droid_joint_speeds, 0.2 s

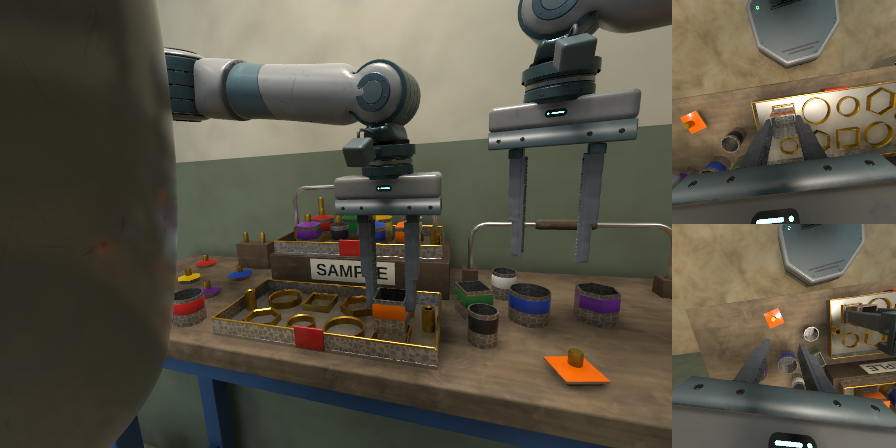R joints 94 71 -89 131 -86 93 -98, 441 -363 138, 0 -1 -100, 38 92 -1, 52. L joints 94 -7 -99 100 92 -80 100, 433 -176 69, 0 0 -100, 11 99 0, 41. Torso joints 672. Camera 30 -207 256, 95 24 -20, 23 -97 -6

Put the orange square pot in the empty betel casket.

[0.00, 0.00, 0.00, 0.00, 0.00, 0.00, 0.00, 0.59, -0.02, 0.00, -0.02, -0.01, -0.02, 0.01, -0.01, 0.76, 0.000]
